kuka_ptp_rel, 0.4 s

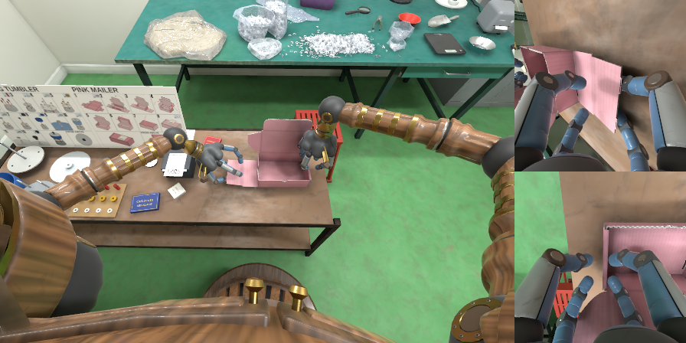R joints 41 75 -106 101 72 -78 11, 641 -141 93, 0 1 -100, 59 81 0, 43, tips 0 -30 179, 31 2 180, 1 33 180, -31 0 179. L joints 75 56 -110 102 88 -54 -14, 590 181 38, 10 -66 -74, -79 41 -47, 69, tips 0 45 179, 45 0 179, 0 -44 179, -45 0 179. Torso joints 267. Base. Camera 105 10 857, 51 7 -86, 14 -99 0

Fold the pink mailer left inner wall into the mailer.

R: PTP_REL {A1 -0.07, A2 -2.42, A3 1.14, A4 3.65, A5 -3.80, A6 3.20, A7 4.32}
R: GRIP(16.0)
R: SET_thumb({thumb_x 0.0, thumb_y 7.2, thumb_z -1.3})
R: SET_index({index_x -8.8, index_y -0.2, index_z -1.4})
R: SET_middle({middle_x -0.5, middle_y -8.6, middle_z -1.4})
R: SET_ring({ring_x 7.4, ring_y 0.0, ring_z -1.5})
L: GRIP(69.1)
